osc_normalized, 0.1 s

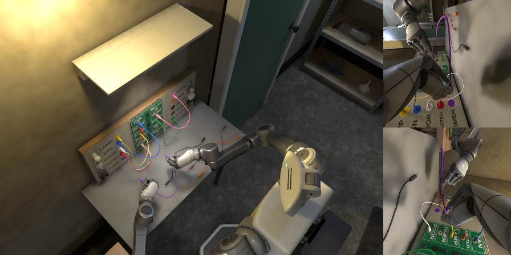R 628 48 136, 87 15 -48, -10 99 12, 0, tips 17 39 135, 17 61 136, 7 48 67, -11 47 60. L 632 222 91, 82 -7 -56, 1 99 -12, 0, tips 17 -40 134, 18 -62 135, 7 -49 68, -11 -47 60. Base. Camera 113 529 1492, 35 -43 -83, -72 -69 6

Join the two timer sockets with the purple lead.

[0.113, 0.000, -0.017, -0.035, 0.005, 0.008, 1.00, 0.000, 0.001, 0.006, 0.000, 0.000, 0.000, 0.000, 0.000, 0.000, 0.000, 0.000, 0.000, 0.116, 0.001, -0.028, 0.038, 0.019, -0.011, 1.00, 0.000, 0.000, 0.000, 0.000, 0.000, 0.000, 0.000, 0.000, 0.000, 0.000, 0.000, 0.000, 0.000, 0.000, 0.000]
